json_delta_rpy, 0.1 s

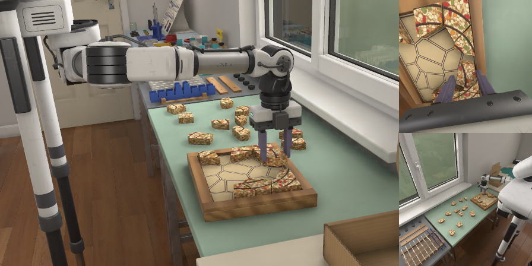R 676 -308 81, -1 -1 -100, 100 -1 -1, 47. Base. Camera 320 -1262 542, 17 92 -37, 98 -21 -7

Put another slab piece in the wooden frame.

{"arm": {"position": {"x": 0.5, "y": 0.7, "z": -0.2}, "rotation": {"roll": -0.2, "pitch": -0.2, "yaw": -0.4}, "grip": 0.41}}
